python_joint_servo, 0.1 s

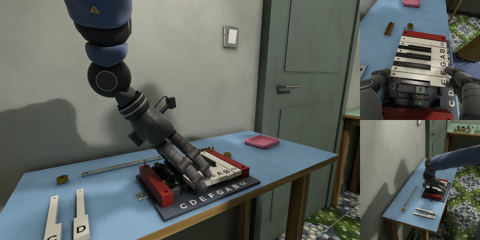R joints 99 -6 115 107 51 35 63, 460 -644 846, -58 -9 -81, -22 97 5, 137, tips 0 -83 177, 15 70 179, -15 84 177. Torso joints 665. Base. Camera 608 -241 1047, -33 -92 -20, -94 34 -1
arm.servo_j([1.724, -0.099, 2.012, 1.862, 0.892, 0.612, 1.095])
arm.gripper.move(0.137)
arm.move_thumb(0.000, -0.083, 0.177)
arm.move_index(0.015, 0.070, 0.179)
arm.move_middle(-0.015, 0.084, 0.177)
torso.move(0.665)
base.move(0.000, 0.000, 0.000)

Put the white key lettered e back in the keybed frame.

arm.servo_j([1.724, -0.099, 2.012, 1.862, 0.893, 0.611, 1.094])
arm.gripper.move(0.122)
arm.move_thumb(0.000, -0.079, 0.177)
arm.move_middle(-0.015, 0.077, 0.178)
